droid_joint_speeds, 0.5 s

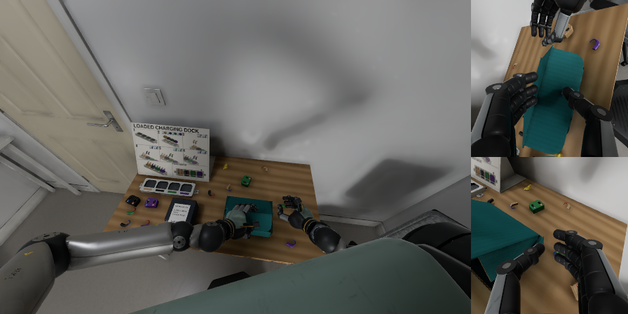R joints -36 59 -31 120 28 -20 120, 387 -301 933, 81 14 -58, 26 -96 14, 14, tips 0 -17 145, 23 15 147, 0 15 147, -23 15 147. L joints 45 27 -100 117 -8 -46 104, 353 -135 980, 34 -65 -69, -85 11 -52, 39, tips 0 30 145, 23 -27 146, 0 -26 147, -23 -28 146. Torso joints 926. Base. Head -14 50. Camera 127 -20 1648, 62 -15 -77, -24 -97 0

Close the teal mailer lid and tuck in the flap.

[0.99, -0.11, -0.03, -0.26, -1.67, -0.36, 0.70, 0.89, 0.000, 0.000, 0.000, 0.000, 0.000, 0.000, 0.000, 0.000, 0.000, 0.000, 0.000, 0.000, -0.01, 0.00, -0.01, 0.00, 0.03, 0.00, -0.03, 0.69, 0.000, 0.000, 0.000, 0.000, 0.000, 0.000, 0.000, 0.000, 0.000, 0.000, 0.000, 0.000, 0.000, 0.000, 0.000, 0.000, 0.00, 0.00]
